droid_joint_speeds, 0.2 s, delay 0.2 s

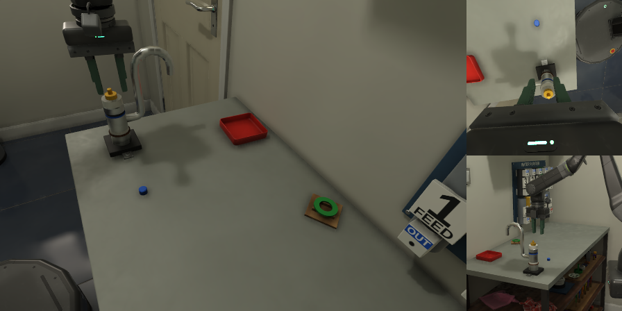R joints 10 32 87 0 61 103, 519 -145 199, 0 0 -100, -92 39 0, 35. Torso joints 452. Base. Camera 300 -671 481, 58 48 -66, 68 -73 7

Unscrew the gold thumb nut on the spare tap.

[-0.15, 0.12, 0.04, 0.03, -0.13, 1.76, 0.68, 0.000, 0.000, 0.000, 0.00]
